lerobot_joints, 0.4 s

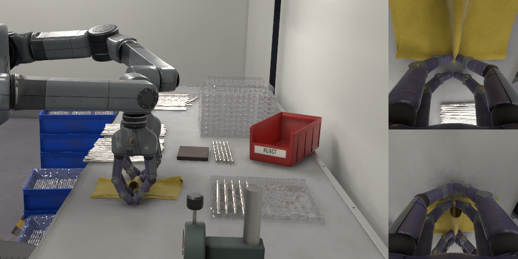R joints 97 74 -101 96 -88 86 22, 576 -367 20, 0 0 -100, -100 0 0, 0, tips 22 -7 178, 22 7 178, -22 11 177, -22 -9 177. L joints 98 -3 -104 62 -76 81 -117, 574 -205 17, 0 -1 -100, -100 0 0, 5, tips 22 13 175, 22 -11 174, -22 -10 174, -22 10 174. Torso joints 392. Camera 710 -1650 521, 1 97 -25, 100 0 3
{"right_j1.pos": 97.2, "right_j2.pos": 73.6, "right_j3.pos": -100.7, "right_j4.pos": 96.3, "right_j5.pos": -88.2, "right_j6.pos": 86.0, "right_j7.pos": 22.4, "right_grip.pos": 0, "right_thumb_x.pos": 21.9, "right_thumb_y.pos": -7.2, "right_thumb_z.pos": 177.6, "right_index_x.pos": 22.1, "right_index_y.pos": 7.5, "right_index_z.pos": 177.6, "right_middle_x.pos": -22.1, "right_middle_y.pos": 10.6, "right_middle_z.pos": 177.2, "right_ring_x.pos": -22.1, "right_ring_y.pos": -8.7, "right_ring_z.pos": 177.1, "left_j1.pos": 97.7, "left_j2.pos": -2.6, "left_j3.pos": -104.2, "left_j4.pos": 62.3, "left_j5.pos": -75.8, "left_j6.pos": 80.7, "left_j7.pos": -117.4, "left_grip.pos": 3, "left_thumb_x.pos": 22.0, "left_thumb_y.pos": 13.2, "left_thumb_z.pos": 174.7, "left_index_x.pos": 22.1, "left_index_y.pos": -10.9, "left_index_z.pos": 174.4, "left_middle_x.pos": -22.1, "left_middle_y.pos": -10.0, "left_middle_z.pos": 173.9, "left_ring_x.pos": -22.1, "left_ring_y.pos": 9.8, "left_ring_z.pos": 173.6, "t1.pos": 392.0}

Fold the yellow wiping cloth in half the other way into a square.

{"right_j1.pos": 97.1, "right_j2.pos": 73.6, "right_j3.pos": -100.7, "right_j4.pos": 96.2, "right_j5.pos": -88.2, "right_j6.pos": 85.9, "right_j7.pos": 22.4, "right_grip.pos": 0, "right_thumb_x.pos": 21.9, "right_thumb_y.pos": 1.4, "right_thumb_z.pos": 174.0, "right_index_x.pos": 22.1, "right_index_y.pos": -4.6, "right_index_z.pos": 173.0, "right_middle_x.pos": -22.1, "right_middle_y.pos": -0.5, "right_middle_z.pos": 173.2, "right_ring_x.pos": -22.1, "right_ring_y.pos": 1.2, "right_ring_z.pos": 173.0, "left_j1.pos": 97.6, "left_j2.pos": -2.8, "left_j3.pos": -104.3, "left_j4.pos": 62.0, "left_j5.pos": -75.9, "left_j6.pos": 80.6, "left_j7.pos": -117.5, "left_grip.pos": 0, "left_thumb_x.pos": 22.0, "left_thumb_y.pos": 11.1, "left_thumb_z.pos": 174.1, "left_index_x.pos": 22.1, "left_index_y.pos": -8.1, "left_index_z.pos": 173.9, "left_middle_x.pos": -22.1, "left_middle_y.pos": -8.9, "left_middle_z.pos": 173.9, "left_ring_x.pos": -22.1, "left_ring_y.pos": 8.4, "left_ring_z.pos": 173.6, "t1.pos": 391.7}
